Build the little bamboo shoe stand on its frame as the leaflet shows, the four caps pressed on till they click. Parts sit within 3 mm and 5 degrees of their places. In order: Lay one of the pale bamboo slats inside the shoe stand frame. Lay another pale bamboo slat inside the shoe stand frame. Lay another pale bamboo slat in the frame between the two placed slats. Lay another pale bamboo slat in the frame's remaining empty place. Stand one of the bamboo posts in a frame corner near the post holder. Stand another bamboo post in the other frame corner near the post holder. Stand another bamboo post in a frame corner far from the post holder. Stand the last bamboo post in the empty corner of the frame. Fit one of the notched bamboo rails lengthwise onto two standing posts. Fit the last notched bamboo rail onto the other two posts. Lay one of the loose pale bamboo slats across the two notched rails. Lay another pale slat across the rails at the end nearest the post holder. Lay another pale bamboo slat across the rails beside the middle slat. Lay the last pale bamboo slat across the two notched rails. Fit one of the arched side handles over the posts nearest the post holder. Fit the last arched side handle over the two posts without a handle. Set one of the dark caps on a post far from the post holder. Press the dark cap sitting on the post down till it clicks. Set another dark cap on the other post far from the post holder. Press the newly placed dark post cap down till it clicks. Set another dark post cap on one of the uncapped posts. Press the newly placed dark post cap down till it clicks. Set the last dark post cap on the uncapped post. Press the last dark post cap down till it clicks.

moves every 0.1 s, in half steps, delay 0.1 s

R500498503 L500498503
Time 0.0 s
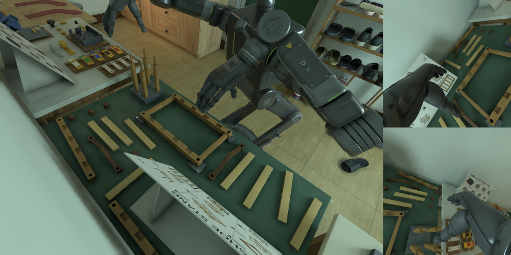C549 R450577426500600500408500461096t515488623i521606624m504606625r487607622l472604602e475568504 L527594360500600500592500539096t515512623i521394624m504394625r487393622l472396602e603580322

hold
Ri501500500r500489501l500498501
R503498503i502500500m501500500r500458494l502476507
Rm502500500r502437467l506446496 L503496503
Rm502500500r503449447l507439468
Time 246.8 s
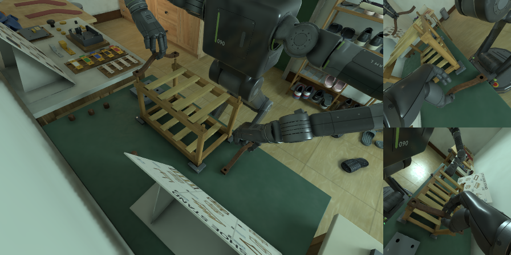C549 R477591414501600500572500431012t514533624i523560625m506560626r490543556l478542551e437550503 L559640352500600500571500429029t515475624i524431626m506431625r490460566l479461560e647570337

hold
hold
R497500499 L497500499
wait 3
R501502502497500502500t501509498m500495498
R502504503495502503500
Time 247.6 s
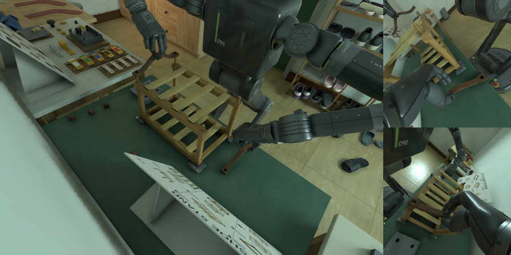C549 R477591414501600500572500431012t514533624i523560625m506560626r490543556l478542551e437551503 L559640352500600500571500429029t515475624i524431626m506431625r490460566l479461560e647570337

R502506503
R499504503498502501500
hold
hold
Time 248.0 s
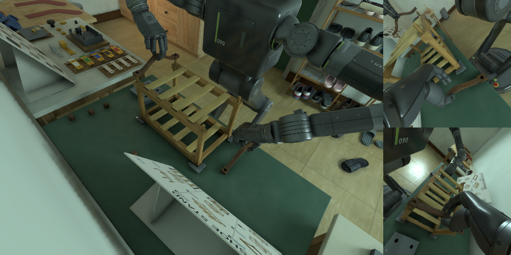C549 R477592414499600497571499430012t514533625i523560625m506560626r490543556l478542551e437551504 L559640352500600500571500429029t515475624i524431626m506431625r490460566l479461560e647570337

hold
R500500500501500502500
R498504501503500501500
R498506501
R497508499
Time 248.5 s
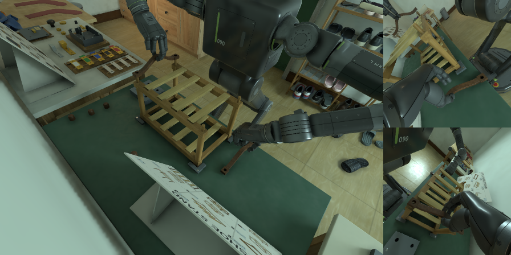C549 R477593415499600499571500430012t514533625i523560625m506560626r490543556l478542551e437551504 L559640352500600500571500429029t515475624i524431626m506431625r490460566l479461560e647570337

R499508498
R500508500t502509498m500494498
R501506502
hold
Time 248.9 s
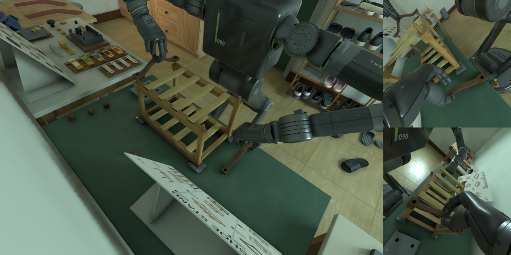C549 R477594414499600499571500430012t515533625i523560625m506560626r490543556l478542551e437552504 L559640352500600500571500429029t515475624i524431626m506431625r490460566l479461560e647570337

hold
hold
R497504499501500502500e500494500
R497512499e501494497
R500518500501498502500
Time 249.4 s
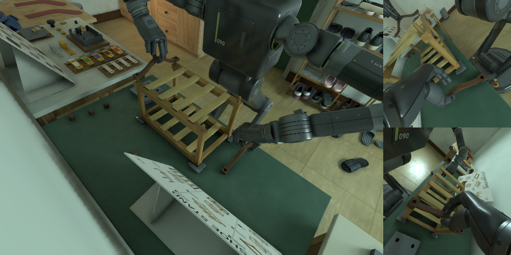C549 R477595415498600499571501430012t515533625i523560625m506560626r490543556l478542551e437551504 L559640352500600500571500429029t515475624i524431626m506431625r490460566l479461560e647570337

R500520500
R500514500
R498510501
hold
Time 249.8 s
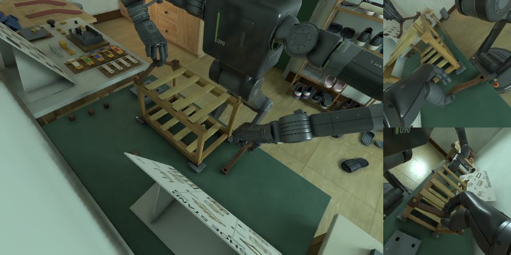C549 R477599414498600499572501430012t515533625i523560625m506560626r490543556l478542551e437552503 L559640352500600500571500429029t515475624i524431626m506431625r490460566l479461560e647570337

hold
R500500500
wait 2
Rt500505499i500498500m500497499 L500510500
Rt500501500i500501500m500500501 L500520500499498498500
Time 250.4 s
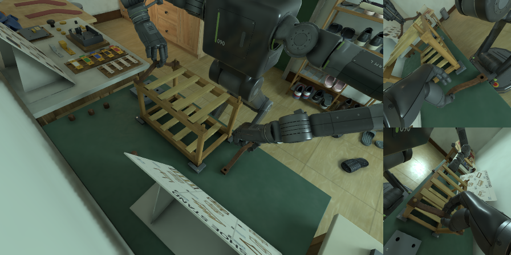C549 R477599415498600499572501430012t515533625i523560625m506560626r490543556l478542551e437552504 L559641352500600500571500429029t515475624i524431626m506431625r490460566l479461560e647571337

Rt500499500m500501500 L498528501
Rt500498500i500502500m500502500 L497528499
Rt500498500i500502500m500502499 L498526501
Rt500497500i500503500m500503500 L500520500t500497500i500504500m500503500
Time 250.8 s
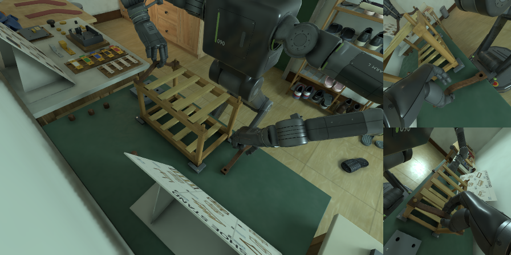C549 R477599414497600499572501430016t515530625i523562626m507562626r490543556l478542551e437552503 L559647352501600500571499430029t515475624i524431626m506431625r490460566l479461560e646574336

Rt500493500i500508500m500508500r500498504l500498503 L500510500t500495500i500506500m500505500
Ri500506500m500507500l500499503 L499504498498500501500t500495500i500506500m500505500
Rt500496499r500498507l501498506 Lt500495500i500506500m500505500
Rt500499499m500501499l500500504 Lt500496500i500506500m500505500
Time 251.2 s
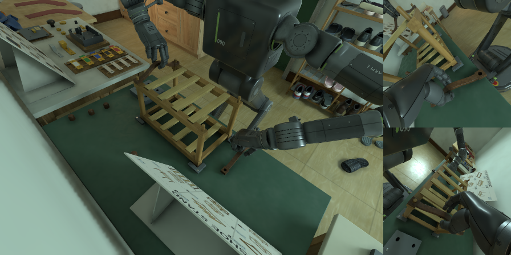C549 R477599415498600499572501430030t515524625i523569626m507569626r490541560l478541554e437552503 L559648352500600499571499430018t515470624i524438626m506437625r490460566l479461560e646575336

Rr500500504l500500503 Lt500496500i500507500m500505500
Rr500500502l500500502 Lt499500500i500502499m500505500
Rr500500502 Lm500506500
Rr500500502 Lt500494499i499504499m500501499r500500499
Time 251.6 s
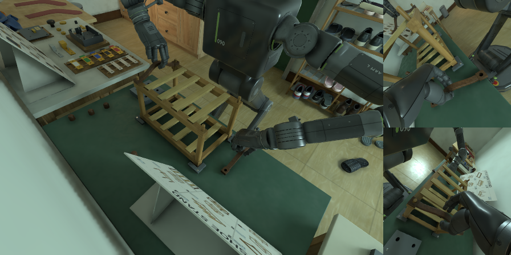C549 R477599415498600499572501430029t515524624i523569626m507569625r490541564l478540558e437552504 L559648352500600499571499430014t515470625i524441625m507442626r490460566l479461560e646574336

Rl501500501 Lt501489497i499506499m500502498r500500497l501499498
Lt501487497i499507499
Rl500499501 Li499507498m499504498r500500497l501500497
Rl500499501 Lr500500497l501500497
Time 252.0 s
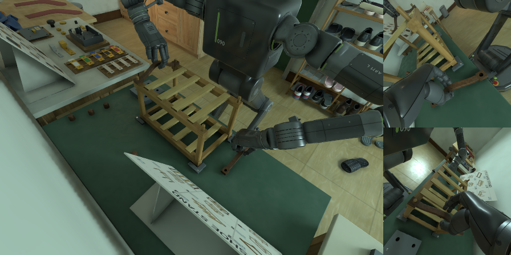C549 R477599415498600499572501430029t515524624i523569626m507569625r490541566l479540559e437552504 L559648352500600499571499430012t515468625i524442626m507441625r490460564l479461558e646574336

Lt501490497r500500497
R498494501t500497500i500503500m500503500 L500496500r500500497l500500498
R498486501 L500486500r500500497l500500498
R495472498500504500500t500498500 L498472501
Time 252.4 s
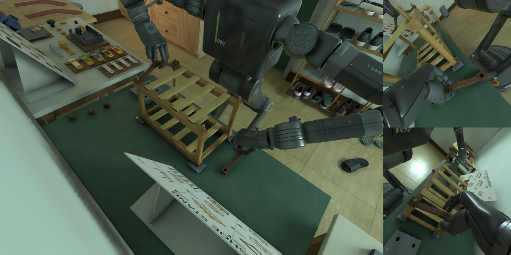C549 R477598415498600499572501430033t515522624i523571626m507571625r490541566l479539560e437552504 L559647352500600499571499430012t515468625i524442626m506441625r491460560l479461554e646574336

R488460495498508501500 L497456502r500499497l500499498
R473460490498516501500 L492438502
R453474483497522502500 L487418501500498500500
R433494476498528504500 L478400501i499508497r499499499l500499499
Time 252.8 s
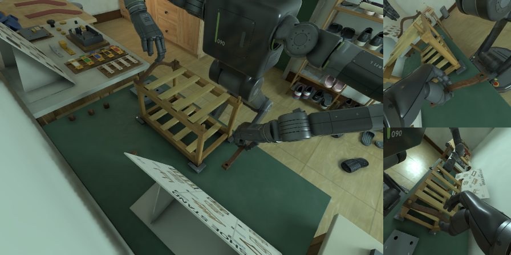C549 R472591413496600498564501424035t515522624i523572626m507572625r490541566l479539560e438551505 L557636352500600499571499430012t515468625i524442626m506441625r491459557l479460552e647570337

R417512471496532505500e502502503 L470392503
R411526468497536506500e500502500 L464390505503500501500
R409534469497538506500e499506498 L461390504503498501500t502489497i498506498r500499499l500499499e456534472
R413540469497538506500e497508495 L459390505e440536463
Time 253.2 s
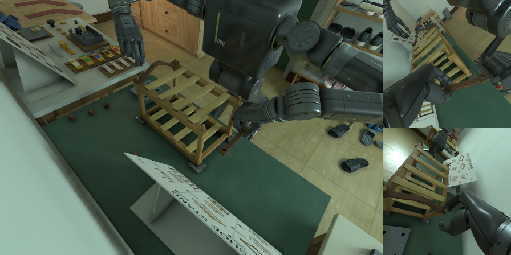C549 R454596406492600497544501410035t515522624i523572626m507572625r490541566l479539560e437551505 L551614353500600500572500431012t514469625i524443626m506441625r490458557l478459552e643573333

R414546470497538506500 L457390509e423536454
R416552474498536508500 L456402511
R418558477498538508500 L455414514
R422560480498538508500 L453440518500498500500
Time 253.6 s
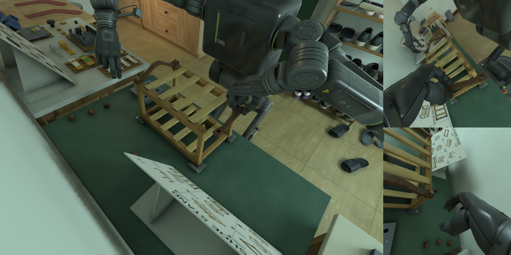C549 R437606401488599499519501402035t515522624i523572626m507572625r490541566l479539560e436554502 L542593355500600500572500431012t514469625i524443626m506441625r490458556l478458551e625579324

R425562481498538508500 L453470522
R426564482498538508500 L458492524
R427564484499536510500e490508471 L471504518
R427566484500536509500 L485506511
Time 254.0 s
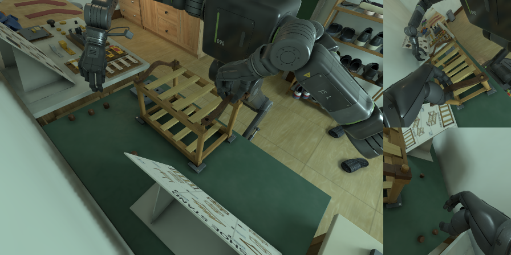C549 R421619398483598502493501400035t515522624i523572626m507572625r490541566l479539560e434556497 L534590359500600500573500432012t514469625i524443626m506441625r490458556l478458551e612581320

R425564485500538509500 L496504505
R426564487500538509500 Lt503489497i499508497m500503499r500499500
R422562489500538509500
R421558487502538508500
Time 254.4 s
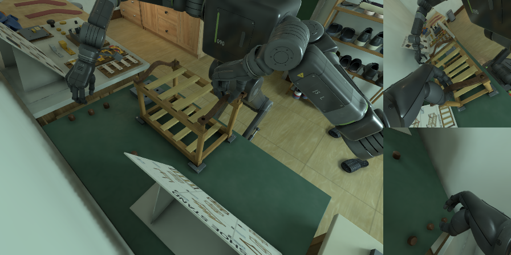C549 R405632395479597508468501405035t515522624i523572626m507572625r490541566l479539560e432560488 L533591360500600500573500432012t515469625i524443626m506441625r490457556l478458551e611581320

R420554488502536508500
R427548489501530506500e495522443
R438540492500524504500
R453526494500516504500
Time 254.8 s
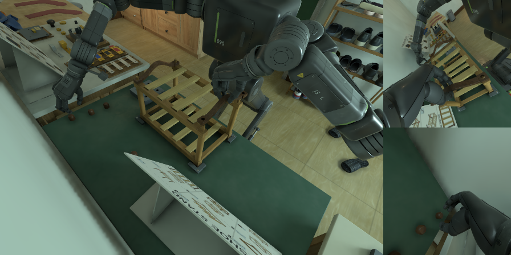C549 R390643393478597514448501415035t515522624i523572626m507572625r490541566l479539560e431565478 L533591360500600500573500432012t515469625i524443626m506441625r490457556l478458551e612581320

R471516498
R484508500499504503500
hold
R500498500
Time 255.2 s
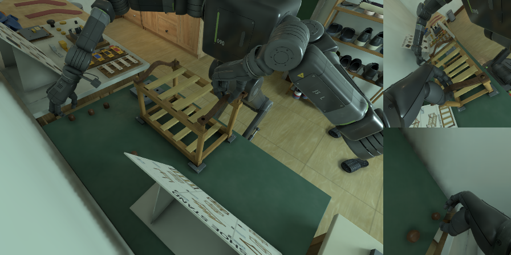C549 R386645393477596515444500417035t515522624i523572626m507572625r490541566l479539560e431567475 L533591360500600500573500432012t515469625i524443626m506441625r490457556l478458551e612581320

hold
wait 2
Lt504489498
R503496501 L504498502
hold
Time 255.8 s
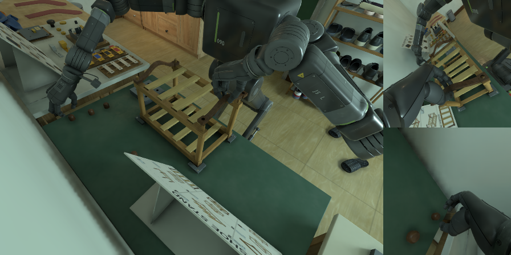C549 R386645393477596515444500417035t515522624i523572626m507572625r490541566l479539560e431567475 L533591360500600500573500432012t515469625i524443626m506441625r490457556l478458551e612581320

hold
hold
L503500501502496499500
L503502501503492498500
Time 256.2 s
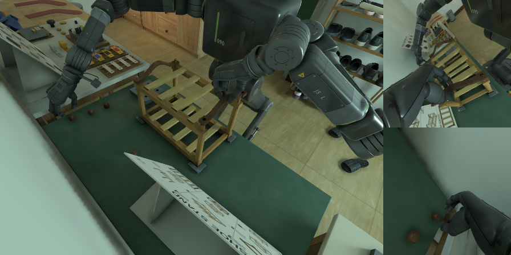C549 R386645393477596515444500417035t515522624i523572626m507572625r490541566l479539560e431567475 L533591360500600500574500432012t516469625i524443626m506441625r490457556l478458551e612581320

hold
L501502502
hold
hold
